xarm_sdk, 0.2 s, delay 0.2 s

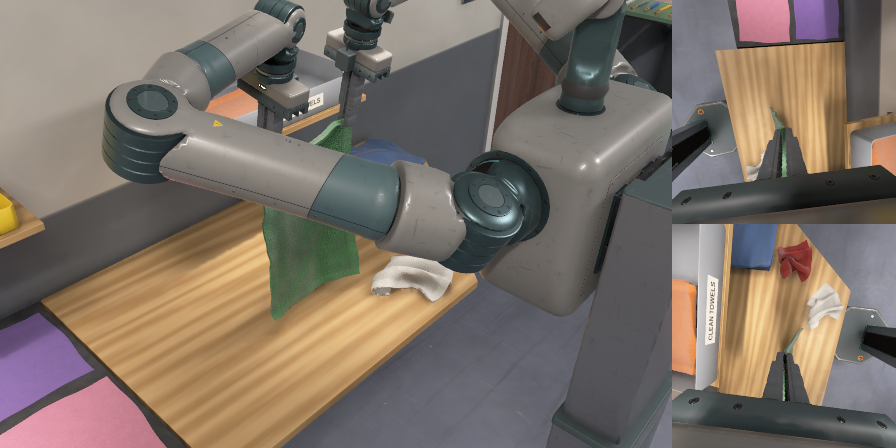R 525 -10 444, 19 0 -98, -98 0 -19, 4. L 524 205 444, 19 -1 -98, 98 0 19, 7. Base. Camera -296 901 1015, 57 -61 -56, -73 -68 0
right.set_servo_cartesian([525.2, -10.3, 444.3, -169.2, -0.1, -89.9])
right.set_gripper_position(28)
left.set_servo_cartesian([524.3, 205.0, 443.7, 169.0, 0.5, 90.0])
left.set_gripper_position(47)
base.move(0.0, 0.0, 0.0)

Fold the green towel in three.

right.set_servo_cartesian([478.0, 35.7, 446.3, -171.5, 0.0, -89.8])
right.set_gripper_position(0)
left.set_servo_cartesian([477.5, 252.0, 446.0, 171.8, 0.2, 90.0])
left.set_gripper_position(42)
base.move(0.2, 0.0, 0.0)
